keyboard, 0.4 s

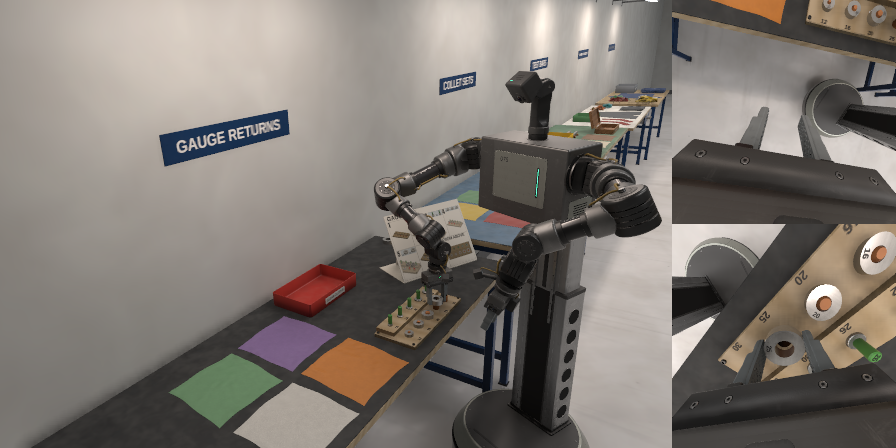R 332 929 1650, 0 100 0, -93 0 -37, 50. L 399 772 1230, -26 94 21, 63 0 78, 42. Base. Camera 985, -2 34 94, 100 5 0

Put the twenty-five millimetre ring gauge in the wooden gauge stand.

R> f7 x8
